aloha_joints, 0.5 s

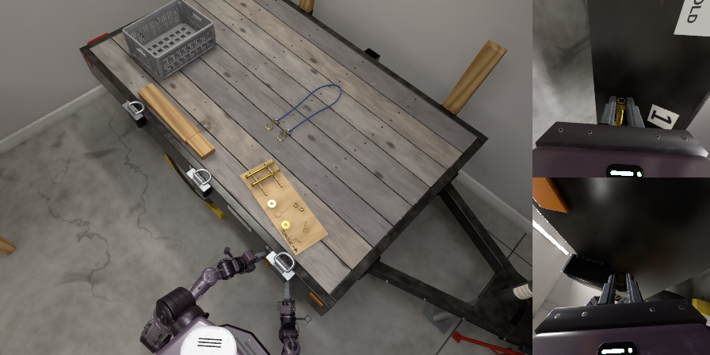R joints -2 4 -30 67 -22 41 66, 475 84 633, 65 71 26, 38 0 -93, 18. L joints -28 6 12 115 -25 -25 107, 475 250 637, 84 -17 -52, 53 0 85, 18. Torso joints 555. Base. Camera 116 -71 2246, 35 33 -88, 73 -68 4
[-0.492, 0.102, 0.212, 2.006, -0.432, -0.443, 1.859, 0.16, -0.027, 0.068, -0.517, 1.169, -0.381, 0.714, 1.158, 0.17, 0.555, 0.000, 0.000, 0.000]

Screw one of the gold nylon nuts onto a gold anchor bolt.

[-0.457, 0.058, 0.180, 1.594, -0.347, 0.544, 1.533, 0.00, -0.196, 0.019, -0.385, 1.496, -0.414, 0.165, 1.479, 0.00, 0.555, 0.000, 0.000, 0.000]
